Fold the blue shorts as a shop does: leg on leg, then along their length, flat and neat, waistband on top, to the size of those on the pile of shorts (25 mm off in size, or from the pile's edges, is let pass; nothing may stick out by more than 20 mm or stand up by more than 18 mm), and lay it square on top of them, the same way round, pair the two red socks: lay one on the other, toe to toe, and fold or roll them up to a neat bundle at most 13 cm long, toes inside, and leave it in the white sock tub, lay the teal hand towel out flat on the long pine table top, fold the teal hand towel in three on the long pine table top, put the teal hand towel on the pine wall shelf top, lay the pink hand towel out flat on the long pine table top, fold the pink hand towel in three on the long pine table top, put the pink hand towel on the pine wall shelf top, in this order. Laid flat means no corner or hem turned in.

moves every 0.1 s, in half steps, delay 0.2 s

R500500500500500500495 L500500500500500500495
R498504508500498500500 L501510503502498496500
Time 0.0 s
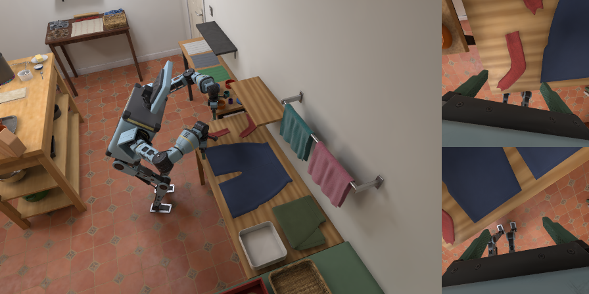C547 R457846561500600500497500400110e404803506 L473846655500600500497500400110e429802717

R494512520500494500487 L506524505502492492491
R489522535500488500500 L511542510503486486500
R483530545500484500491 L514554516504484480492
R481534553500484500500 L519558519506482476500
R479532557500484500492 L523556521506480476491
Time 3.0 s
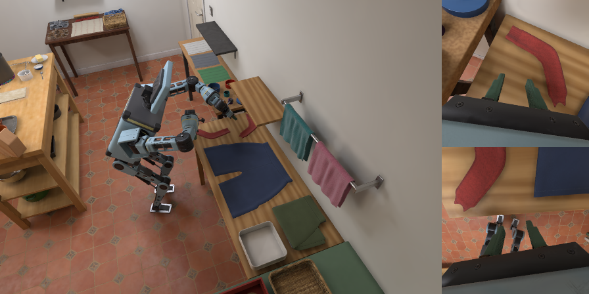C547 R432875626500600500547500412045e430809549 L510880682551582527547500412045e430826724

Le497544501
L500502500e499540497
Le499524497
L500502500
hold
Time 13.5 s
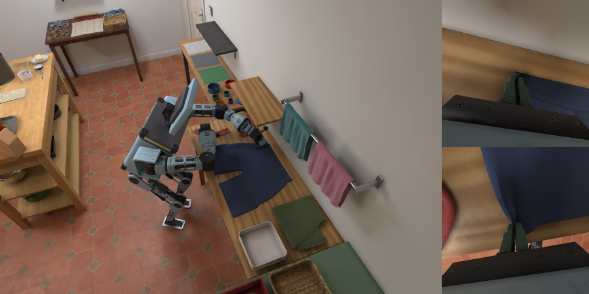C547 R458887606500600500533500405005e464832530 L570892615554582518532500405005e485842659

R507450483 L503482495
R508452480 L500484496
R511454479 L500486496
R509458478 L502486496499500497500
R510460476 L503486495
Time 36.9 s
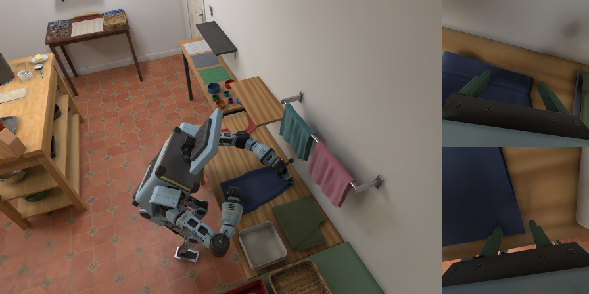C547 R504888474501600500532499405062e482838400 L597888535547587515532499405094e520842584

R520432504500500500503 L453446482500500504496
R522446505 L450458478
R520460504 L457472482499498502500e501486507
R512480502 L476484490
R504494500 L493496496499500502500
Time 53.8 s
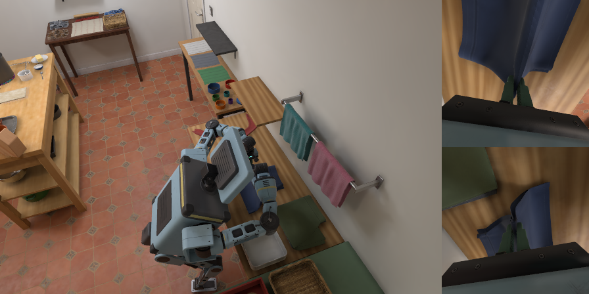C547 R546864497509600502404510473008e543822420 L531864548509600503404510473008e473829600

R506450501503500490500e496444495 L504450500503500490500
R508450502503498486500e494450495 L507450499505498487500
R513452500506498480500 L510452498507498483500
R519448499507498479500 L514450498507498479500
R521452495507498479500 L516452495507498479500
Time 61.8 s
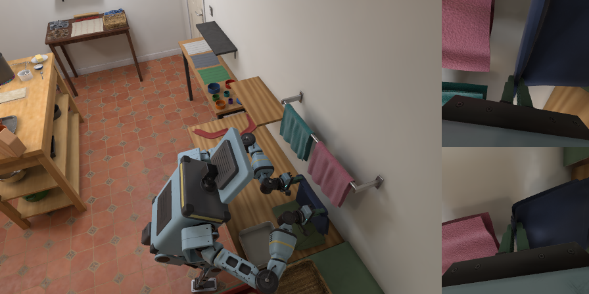C547 R614828437592521532480598493007e533823349 L598828487592521532481598493008e527809544

hold
hold
hold
hold
hold
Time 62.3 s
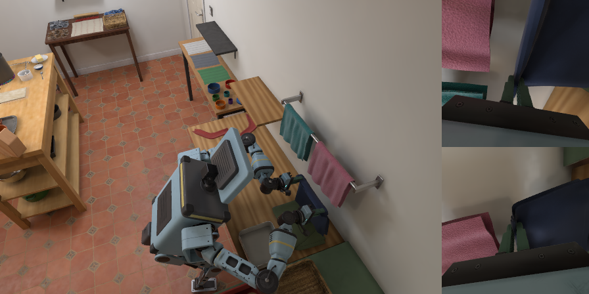C547 R614828437592521532480598493007e533823349 L598828487592521532481598493008e527809544

hold
hold
hold
hold
hold
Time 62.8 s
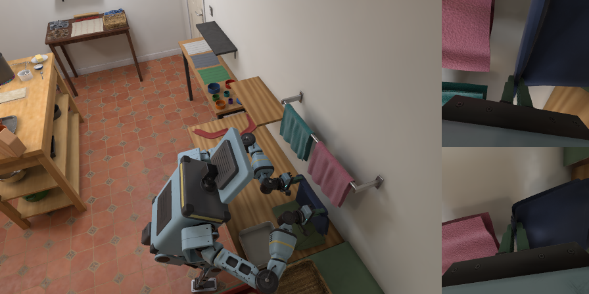C547 R614828437592521532480598493007e533823349 L598828487592521532481598493008e527809544

hold
hold
hold
hold
hold
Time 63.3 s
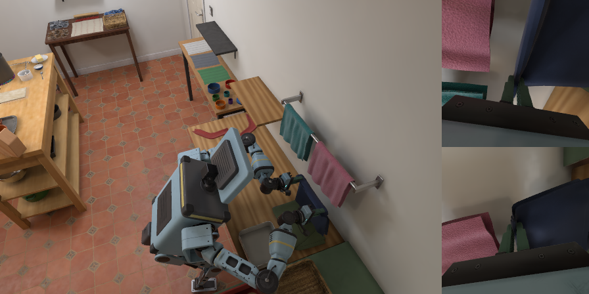C547 R614828437592521532480598493007e533823349 L598828487592521532481598493008e527809544

R508500502501500498500 L507502504
R518500505 L517504507501500498500
R528502508502500496500 L526506511502500496500
R535504511 L533506515
R536506512501500494500 L535508516502500496500e500500500
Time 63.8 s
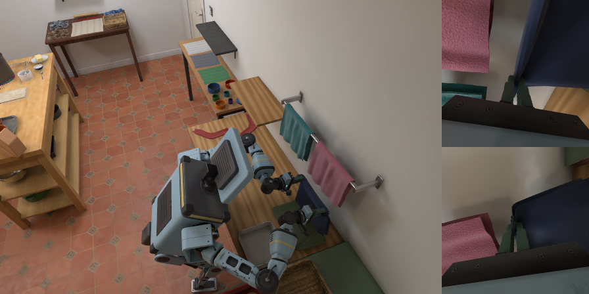C547 R618829438592520532481598494007e535823350 L601828488593520532481598493008e527810544

R536504512 L535508516e500500500
R536506510502502496500 L535506514502500496500
R535504511502502496500e512502524 L535506514
R533506511502500496500e512504524 L531506514502500496500
R530504511e511542526 L527506512
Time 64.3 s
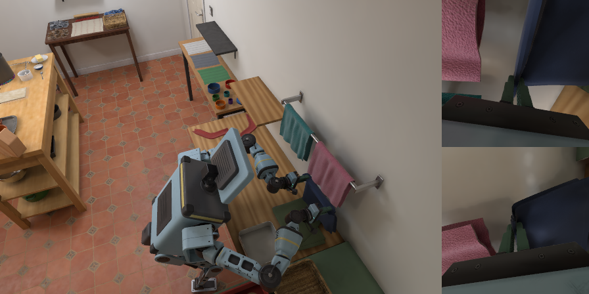C547 R627830441593518532483598495007e538825357 L610830491593518532483598494008e527811543

R525506504e507566522 L526506511
R518504500e503546515 L524504510502500496500
R510500498e501522507 L514504507
Re501506503 L506500505
R501498498
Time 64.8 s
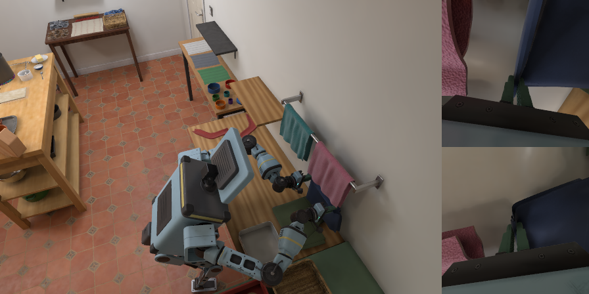C547 R633831444593517533484599495007e540835362 L617832493593516532485599495008e528813543

hold
hold
hold
hold
hold
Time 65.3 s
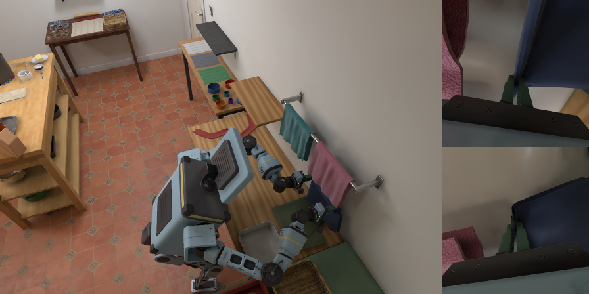C547 R633831444593517533484599495007e540835362 L617832493593516532485599495008e528813543

hold
hold
hold
hold
hold
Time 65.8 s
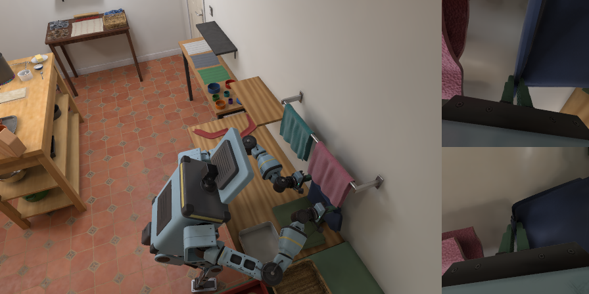C547 R633831444593517533484599495007e540835362 L617832493593516532485599495008e528813543

hold
R501502498 L501504503
R502504496 L499508502
hold
L500502504
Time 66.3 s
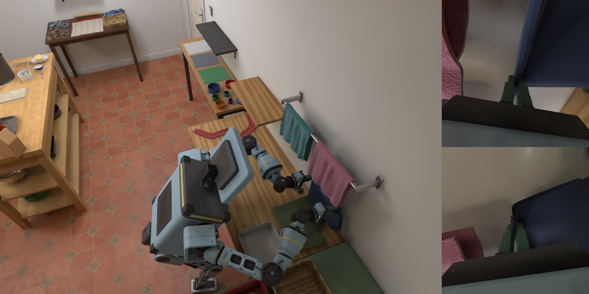C547 R633832444593517533484599495007e540835362 L617833493593516532485599495008e528814542

L500500504
R501498498
hold
hold
hold
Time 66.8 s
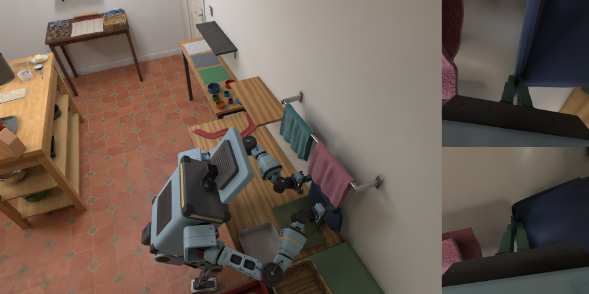C547 R634832444593517533484599495007e540835362 L617833493593516532485599495008e528814543

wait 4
R501500498499502502500 L500500504499500502500
R501504498498502504500 L498502504497500505500
R503508499496500507500 L498504504496498507500
R502514496495500509500 L498508504495498509500
R500514496495502509500 L496510503494498511500
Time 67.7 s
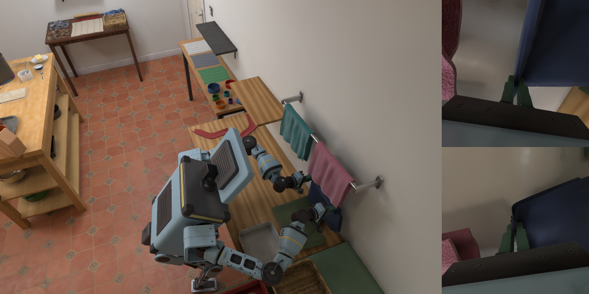C547 R634834444592521532480598493007e540834362 L617834493593521532481598493008e528814543

R497514496495502509500 L495510502497498510500
R491512495496502507500 L489510499498500508500
R484512492499502506500 L481510497497500505500
R477510488499500506500 L476510494497498505500
R473510486497500505500 L474512493499498506500
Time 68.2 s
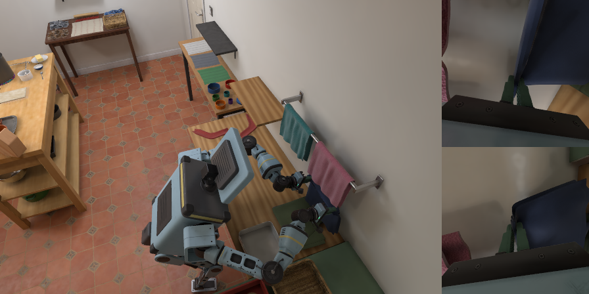C547 R632837443591528531473596491007e540833362 L615837493591528531473596490008e528814544

R475512487497502505500 L474514493499500506500
R481516490497502505500 L478516495497500505500
R484518492 L481518497497498505500
R484520492498500504500 L484522496
R486522493500500504500 L487524495500500504500
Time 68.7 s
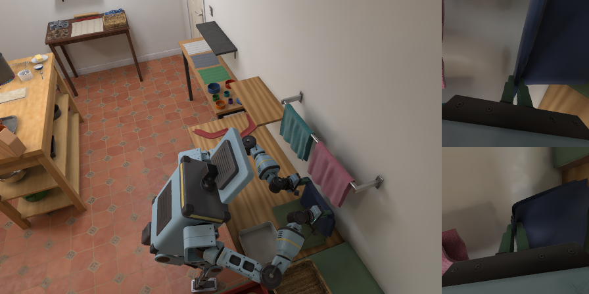C547 R625842441589534531468594489007e538834358 L608841491589534531468594488008e528815544

R488522493500502504500 L486522497500500504500
R489520494498502504500 L489518499498498504500e499500502
R493514496 L493516501
R497508496499500502500 L496510500499500502500
hold
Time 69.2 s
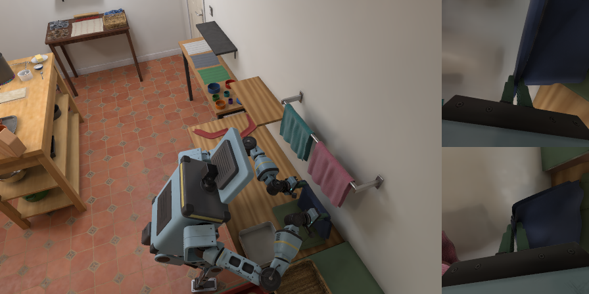C547 R623846440588536530466593488007e537835356 L605846490588537531466593487008e528817544

hold
hold
hold
hold
hold
hold
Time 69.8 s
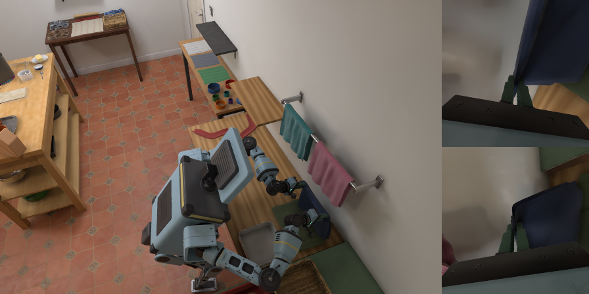C547 R622847440588537530465593488007e537835356 L605847489588537530465593487008e528817544

hold
R497508496499502502500 L497508501
R494516495498502504500 L496514500501500503500
R489520494498500504500 L490520497499500506500
R484522492497500505500 L484522496499500506500
R476520490497500505500 L479520493499500506500
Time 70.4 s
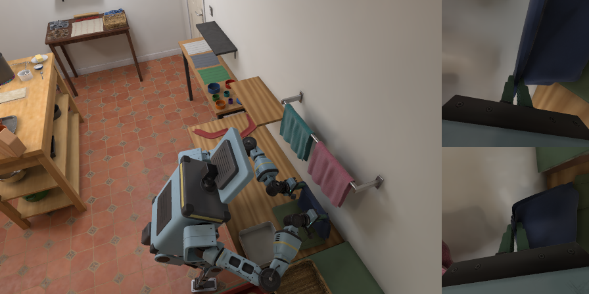C547 R621850439587539530463592487007e537836355 L604850489587540530463592487008e528818544

R473516488497500505500 L472516492497500505500
R473516488497502505500 L471516491497498505500
R474518489497502505500 L472518492499498506500
R476520490497500505500 L475520491499500506500
R478522491499500506500 L477520492497500505500
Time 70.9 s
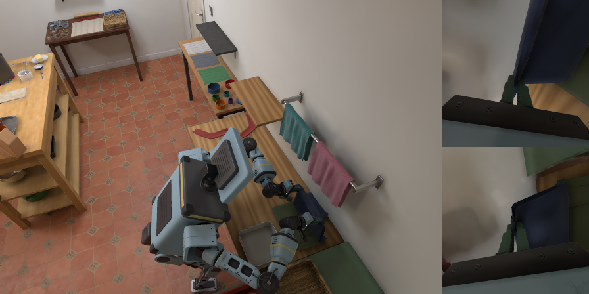C547 R614854437585544529459590485007e534837351 L597854487585544529458590486008e528820544

R478524491499500506500 L479522493497500505500
R480524492497500505500 L480524494499500506500e501504498
R480526492497502505500e494498490 L480526494499498506500
R480528492497502505500 L479526493497498505500
R480526492497500505500 L479526493497500505500
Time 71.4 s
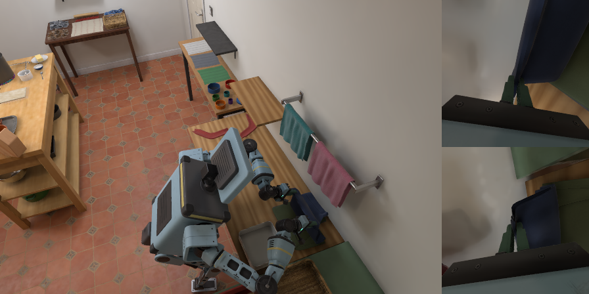C547 R608861435583548528454588484007e532838348 L591861485582549529454587484008e528822544

R480528492498500508500 L480526494499500506500
R480526492 L480526494499500506500
R480526492497500505500 L479526493
R480526492496500507500 L479524493497500505500
R480526492496500507500 L479524493498500508500
